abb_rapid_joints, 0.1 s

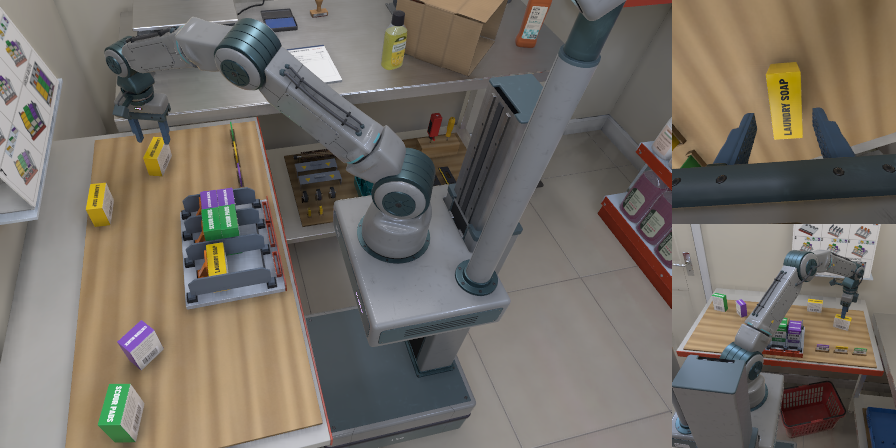R joints 28 49 -16 67 13 65 -117, 574 -383 102, -1 -1 -100, 96 -30 0, 56. Torso joints 531. Base. Camera 379 640 918, -18 -62 -77, -97 23 4
MoveAbsJ [28.0,49.5,-15.8,67.3,12.7,64.9,-116.7], vmax, fine, tool0;
g_MoveTo 56.5;
Set_torso [531.1];
Set_base [0.0,0.0,0.0];

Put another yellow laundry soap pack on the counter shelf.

MoveAbsJ [27.9,50.1,-15.7,67.5,12.8,64.1,-116.5], vmax, fine, tool0;
